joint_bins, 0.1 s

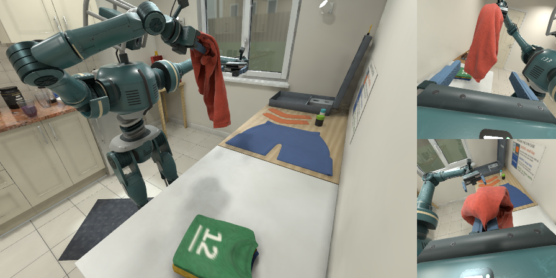R joints 125 34 -93 90 -29 47 -33, 445 43 1412, 8 90 -42, 100 -9 0, 5. L joints -6 102 3 94 10 78 -93, 405 324 1292, 14 -99 -4, -99 -14 0, 110. Torso joints 478. Base. Camera 886 -539 1460, -51 70 -49, 82 57 -3

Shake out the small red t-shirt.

135 130 121 135 122 118 140 6 127 128 128 128 128 128 128 255 128 128 128 128
